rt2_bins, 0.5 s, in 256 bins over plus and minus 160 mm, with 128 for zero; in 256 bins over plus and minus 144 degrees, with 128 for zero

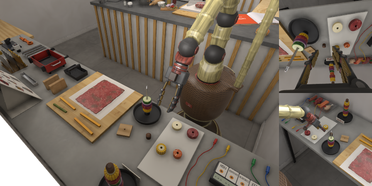R 599 116 161, 50 9 -86, -18 98 -1, 53. Base. Camera 1024 493 759, -43 -59 -68, -78 62 -4

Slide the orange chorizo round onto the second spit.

0 161 214 101 128 128 136 153 128 128 128
